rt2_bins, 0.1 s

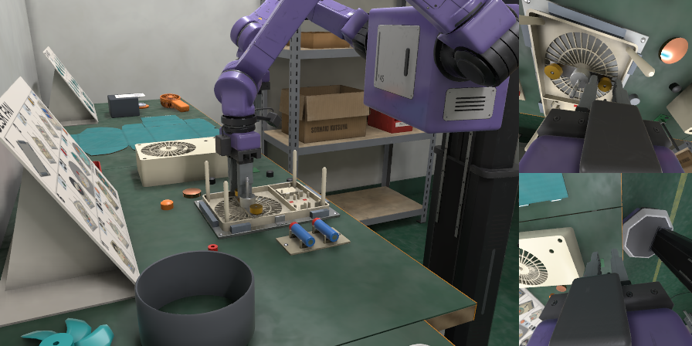R 428 -199 918, 0 0 -100, -97 -26 0, 22. L 498 111 837, 0 0 -100, 29 -96 0, 31. Base. Camera 606 964 1163, -16 -93 -32, -98 17 -1

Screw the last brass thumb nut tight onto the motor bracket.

0 128 128 128 128 128 128 195 128 128 128 128 128 128 185 128 128 128
